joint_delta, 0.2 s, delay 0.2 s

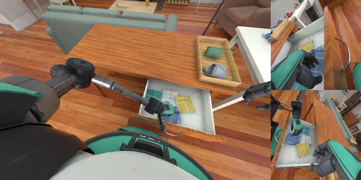R joints 36 115 -47 119 139 -48 -72, 353 -378 935, -1 -4 -100, 48 87 -4, 23, tips 15 28 124, 21 66 126, 4 66 126, -12 66 121, -27 68 110. L joints 67 20 -111 104 22 -42 51, 304 -108 684, -1 0 -100, -45 89 0, 35, tips 14 -22 124, 22 -73 127, 3 -70 126, -13 -71 122, -28 -73 109. Torso joints 243. Base. Head 15 54. Camera 122 19 1277, 46 15 -87, 26 -97 -3

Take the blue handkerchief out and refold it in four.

R500500500500500500500501t500499500i500501500m500500500l500500500 L518471482480538531454507t501503500i500498498m501495500r500496500l501496500 B500500500
